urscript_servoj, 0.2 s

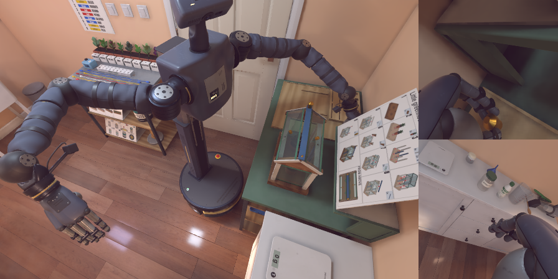R joints 76 144 -74 105 127 -66 -42, 160 -620 359, 0 0 -100, 100 0 0, 96, tips 15 -12 123, 21 106 124, 4 106 125, -13 107 122, -28 104 102. L joints 69 54 -97 59 100 -27 -12, 644 435 46, 0 0 -100, -98 21 0, 15, tips 15 -31 125, 24 -59 126, 6 -61 125, -11 -43 56, -22 -42 51. Torso joints 776. Base. Camera 560 -512 913, -44 43 -79, 77 64 -8
servoj([1.3194, 2.5204, -1.2864, 1.8310, 2.2156, -1.1435, -0.7290]) # right
rq_move(0) # right
set_thumb([0.015, -0.012, 0.123]) # right
set_index([0.021, 0.106, 0.124]) # right
set_middle([0.004, 0.106, 0.125]) # right
set_ring([-0.013, 0.107, 0.122]) # right
set_little([-0.028, 0.104, 0.102]) # right
servoj([1.2113, 0.9385, -1.6950, 1.0343, 1.7396, -0.4667, -0.2091]) # left
rq_move(216) # left
set_thumb([0.015, -0.031, 0.125]) # left
set_index([0.024, -0.059, 0.126]) # left
set_middle([0.006, -0.061, 0.125]) # left
set_ring([-0.011, -0.043, 0.056]) # left
set_little([-0.022, -0.042, 0.051]) # left
set_torso([0.776])
set_base([0.000, 0.000, 0.0000])

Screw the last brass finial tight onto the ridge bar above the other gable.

servoj([1.3203, 2.5208, -1.2873, 1.8298, 2.2160, -1.1441, -0.7307]) # right
servoj([1.2648, 0.9713, -1.7184, 1.0968, 1.6729, -0.4915, -0.1109]) # left
rq_move(255) # left
set_thumb([0.017, -0.046, 0.120]) # left
set_index([0.023, -0.051, 0.124]) # left
set_middle([0.006, -0.055, 0.123]) # left
set_ring([-0.011, -0.043, 0.055]) # left
set_little([-0.021, -0.041, 0.051]) # left
set_base([0.000, 0.000, -0.0001])
